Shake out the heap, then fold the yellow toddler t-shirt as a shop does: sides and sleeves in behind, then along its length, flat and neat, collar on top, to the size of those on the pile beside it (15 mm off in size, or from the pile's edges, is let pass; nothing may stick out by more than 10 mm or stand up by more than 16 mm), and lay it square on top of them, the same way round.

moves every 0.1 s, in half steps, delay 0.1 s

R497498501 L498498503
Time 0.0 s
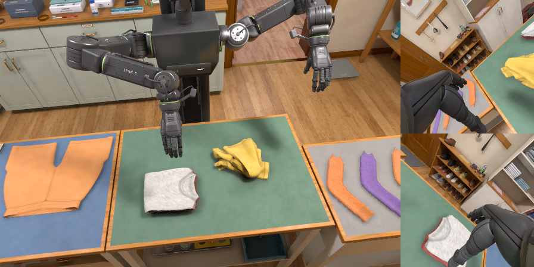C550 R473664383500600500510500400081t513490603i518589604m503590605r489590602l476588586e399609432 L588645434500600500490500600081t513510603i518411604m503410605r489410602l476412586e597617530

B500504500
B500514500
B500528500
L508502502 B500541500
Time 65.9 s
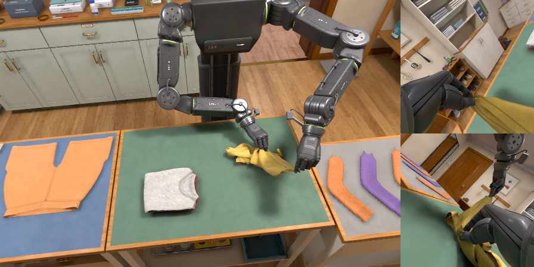C550 R554712409528582450541443428000t512533606i514545606m505537558r492534552l483533548e457675450 L567675362493598481533520592000t514466605i515454606m505462553r491464547l482465543e621624453

R491464504505500503500r500500498l500500498
R491462504505500503500m500500497r500500498e489480483
R492464507505498503500r500500498l500501498
R491464504m500501498r500501498
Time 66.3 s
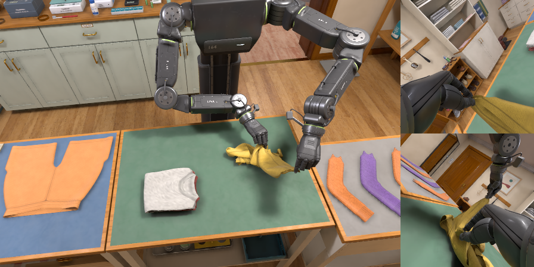C550 R553706409527584453541446427000t512533605i514545606m506537555r492534550l482533545e455673448 L567675362493598481533520592000t514466605i515454606m505462553r491464547l482465543e621624453

R490464506505500503500
R491462504m500501499l500501499
R491466504503500502500r499501499
R494478503
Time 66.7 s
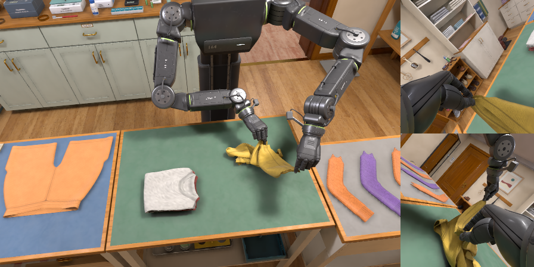C550 R551700410526586455542448425000t512533605i514545606m506538553r492534548l482534544e454670446 L567675362493598481533520592000t514466605i515454606m505462553r491464547l482465543e621624453

R496490503502500501500
Rr500501499
hold
hold
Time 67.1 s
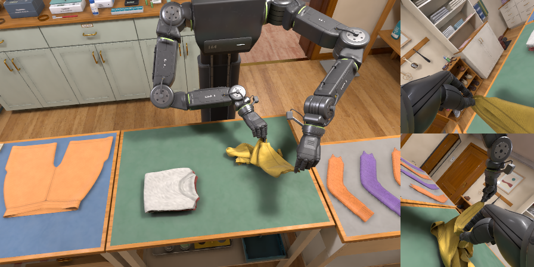C550 R551697410525586456543450425000t512533605i514545606m506538553r491536547l482535543e453670445 L567675362493598481533520592000t514466605i515454606m505462553r491464547l482465543e621624453

R487474502 L498492503t500484494i501518493
R477450503502500501500e480476482 L499484506497500501500t501480492i502522491
R470432501e473468478 L498478508t501479491i502523490
R470428501503500502500e476466477 L500474509497500501500
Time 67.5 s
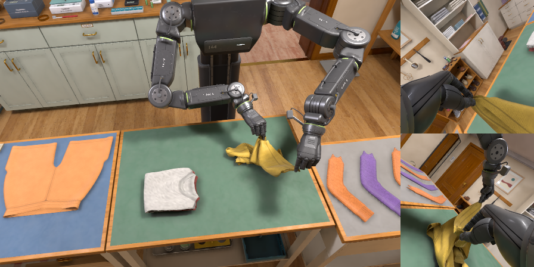C550 R548692410525587457543450425000t512533605i514545606m506538553r491536547l482535543e452668444 L567674363493598480533521592000t514467605i515455606m505462553r491464547l482465543e621623453

R470428501e477466480 L500472509497500501500
R470426501e478466481 L500468509
R470428501502500501500e478464481 L501466510497500501500
R470428500e480464482 L500464512497500501500
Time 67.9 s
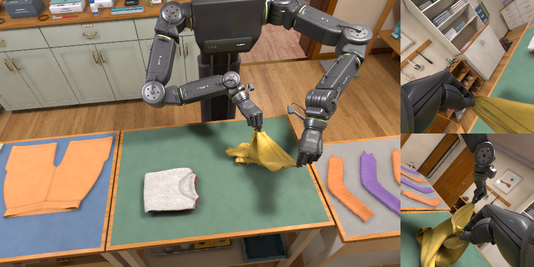C550 R543680410524587458543451424000t512533605i514545606m506538553r491536547l482535543e447662441 L567669364492597479532523592000t513467605i514455606m505462553r491464547l482465543e623622455

R470428500503502502500e483462481 L500462512497500501500
R473428499e481426464 L500460512496500500500
R470428497e474376449 L499456513495500502500
R468428496502502501500e471354449 L501452514495500502500
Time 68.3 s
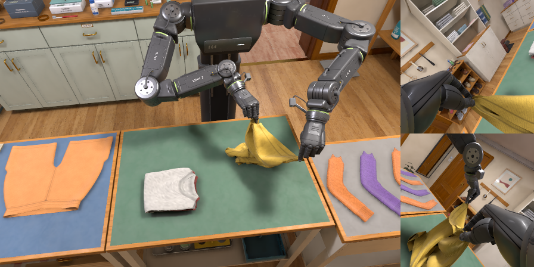C550 R538667410524588459543453423000t512533605i514545606m506538553r491536547l482535543e444655437 L568662365492597477532525591000t513467605i514455606m505462553r491464547l482465543e625619456

R466428495e470368467 L500446516495500502500
R469426494502502501500e477398485 L502442517495500502500
R469426494502502501500e475414495 L501438519494500503500
R471428495502502501500e475410500 L503434520494500503500
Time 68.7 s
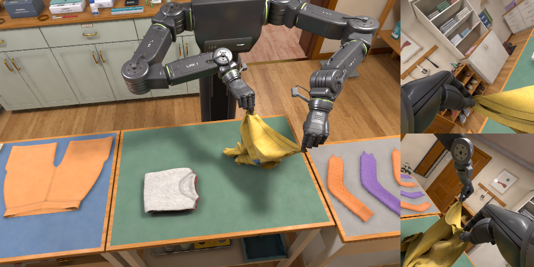C550 R533655408523588459542453422000t512533605i514545606m506538553r491536547l482535543e439632430 L568653368491596473532528590000t513467605i514455606m505462553r491464547l482465543e627616459

R472428493502502501500e475402504 L503432520494500503500e507490508
R473426494501504503500e476394510 L503432520495500502500e511480513
R476424494e480394516 L502432517495500502500e508474511
R478426495e480396523 L502432517494500503500
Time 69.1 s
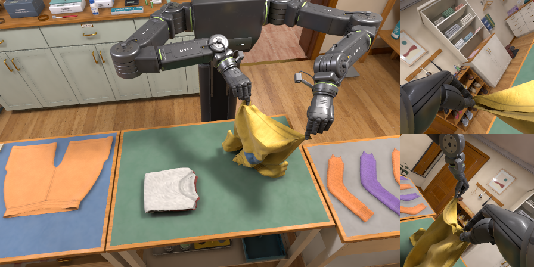C550 R528642407522589460542454421000t512533605i514545606m506538553r491536547l482535543e434615430 L569642371489595470531532589000t513467605i514455606m505462553r491464547l482465543e629613462

R480426496500502500500e481398530 L502430517492500502500
R481424496e485402535 L503428515492500502500
R482422495500504500500e484412537 L503426515492500502500
R484422496e486434533 L503428515492502502500
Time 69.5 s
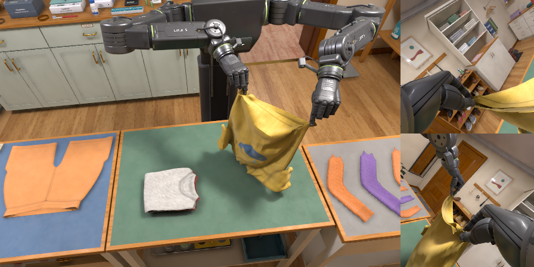C550 R525629406521589459541454421000t512533605i514544606m506538553r491536547l482535543e431597435 L570629373488593465531537588000t513467605i514455606m505462553r491464547l482465543e631609465

R484424496498502499500e486454529 L501426514492502502500
R486424497498502499500e486466524 L501424514492500502500
R487424495e490470522 L501422514491500504500
R489422496498502499500e496470520 L501422514491500504500
